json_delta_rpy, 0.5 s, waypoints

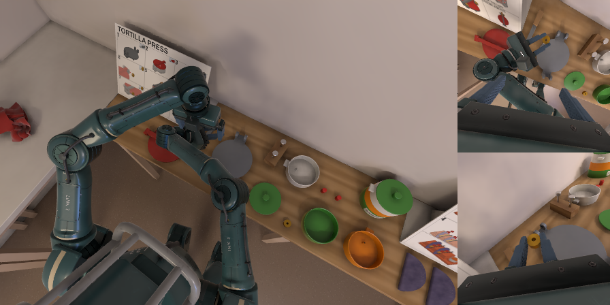R 576 13 116, 58 -67 -47, -75 -66 0, 25. L 479 30 297, 0 0 -100, 0 -100 0, 110. Base. Camera 201 -139 923, 35 10 -93, 32 -95 2

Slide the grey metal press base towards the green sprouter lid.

{"right": {"position": {"x": 0.1, "y": 0.0, "z": 0.0}, "rotation": {"roll": 0.0, "pitch": -0.1, "yaw": 0.0}, "grip": 0.00}, "left": {"position": {"x": 0.0, "y": 0.1, "z": -0.2}}, "base": {"forward": -7.2, "left": -68.3, "turn_left": -5.7}}
